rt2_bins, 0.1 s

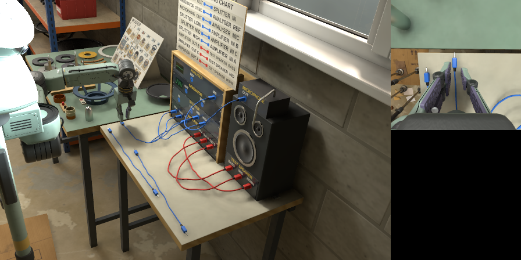R 642 347 55, 1 21 -98, 100 -1 1, 21. Base. Camera 69 -1115 954, 47 71 -52, 86 -51 7

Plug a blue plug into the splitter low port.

0 127 128 128 128 128 128 210 128 128 128
